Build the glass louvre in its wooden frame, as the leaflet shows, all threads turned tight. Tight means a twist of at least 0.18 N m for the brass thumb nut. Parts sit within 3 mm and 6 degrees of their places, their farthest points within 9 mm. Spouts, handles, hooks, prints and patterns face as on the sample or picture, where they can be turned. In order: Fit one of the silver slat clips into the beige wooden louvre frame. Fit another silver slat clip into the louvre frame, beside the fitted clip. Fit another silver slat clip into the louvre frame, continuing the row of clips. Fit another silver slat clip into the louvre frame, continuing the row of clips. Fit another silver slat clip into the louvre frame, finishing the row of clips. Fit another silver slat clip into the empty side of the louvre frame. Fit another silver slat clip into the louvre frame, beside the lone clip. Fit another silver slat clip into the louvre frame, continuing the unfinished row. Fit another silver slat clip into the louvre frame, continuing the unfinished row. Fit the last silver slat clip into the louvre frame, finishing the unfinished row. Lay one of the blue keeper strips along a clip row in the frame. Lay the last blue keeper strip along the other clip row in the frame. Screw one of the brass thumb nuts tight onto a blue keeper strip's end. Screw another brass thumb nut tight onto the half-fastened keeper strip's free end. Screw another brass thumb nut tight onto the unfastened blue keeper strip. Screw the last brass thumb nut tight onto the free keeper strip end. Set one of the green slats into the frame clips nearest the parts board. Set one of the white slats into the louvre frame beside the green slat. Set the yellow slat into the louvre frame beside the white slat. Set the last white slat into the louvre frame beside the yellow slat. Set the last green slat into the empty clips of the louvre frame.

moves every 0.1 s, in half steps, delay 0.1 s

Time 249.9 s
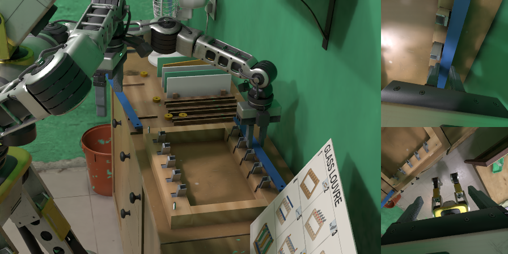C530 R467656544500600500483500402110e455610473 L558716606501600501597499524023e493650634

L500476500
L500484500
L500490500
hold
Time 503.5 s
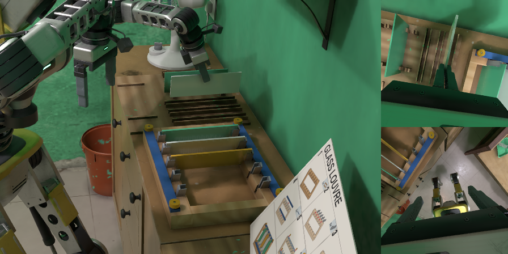C530 R458656552500600500463500407110e433610485 L524697665533592522526513404004e451657702

L510494390508502502500
L510494390508500502500
L512492388508500502500e598448420
L512492388509500503500e593450409
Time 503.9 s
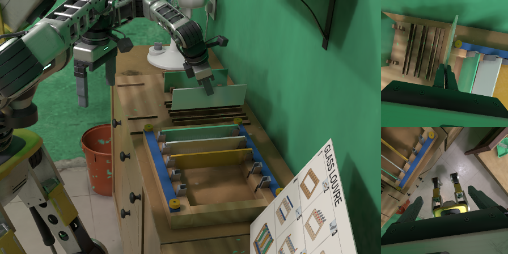C530 R458656552500600500463500407110e433610485 L526696641531591527525520405004e471646691

L512492388509500503500e585460400
L509494388508502502500e573466393
L512494388508502502500e563472388
L510492390508502502500e552478383
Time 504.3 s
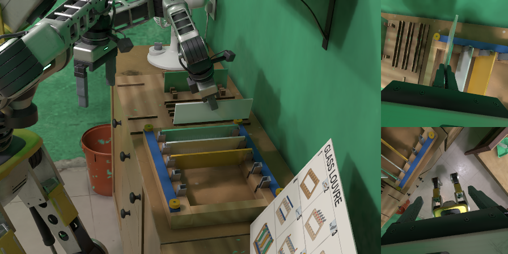C530 R458656552500600500463500407110e432610486 L529695617530589534524527407004e490637670

L510492390508500502500
L510494390510500501500
L512494388510502501500
L511494387508502502500
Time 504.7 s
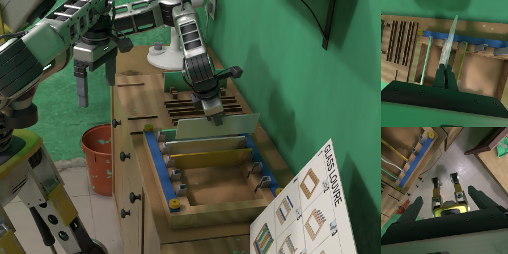C530 R458656552500600500463500407110e432610486 L531694594528587540524534409004e499634644

L510492390508502502500
L509498391508502502500
L508506401508500502500
L505522439507500500500
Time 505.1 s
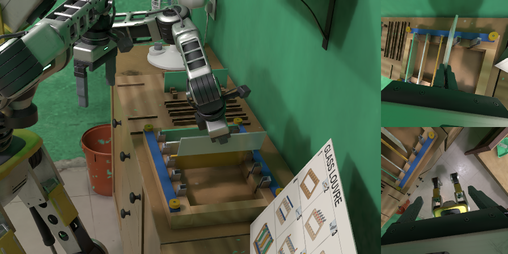C530 R458656552500600500463500407110e432610486 L533694571526585545522540411004e500636617

L503532479
L501528502
L501514504
L499504503
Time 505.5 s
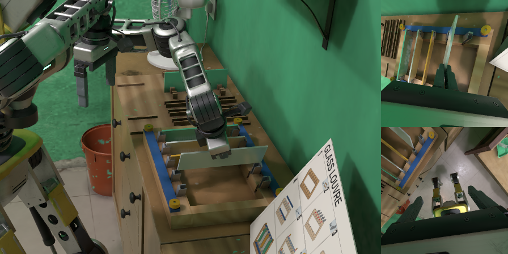C530 R458656552500600500463500407110e432610486 L534700565526584547522542412004e498640607

hold
hold
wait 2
L498500501
L496502505
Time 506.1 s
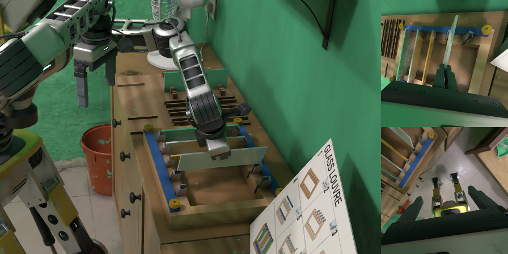C530 R458656552500600500463500407110e432610485 L534700566526584547522542412004e498641607

L494506506500502500500
L496508505
L498510504
L499508506
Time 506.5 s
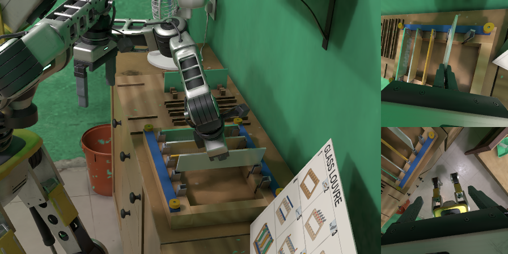C530 R458656552500600500463500407110e432610485 L533702567527584547521542412004e499641609

L499508506
L498508504
L498510504
L498510504
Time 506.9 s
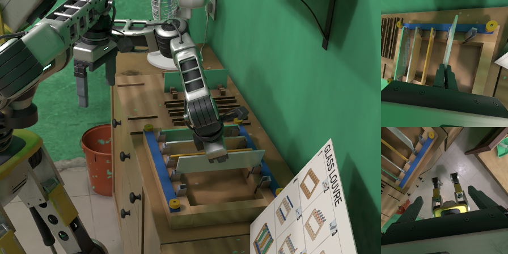C530 R458656552500600500463500407110e432610485 L532704568527584547521542412004e499642610

L499508506
L499508506
L499508506
L498508504
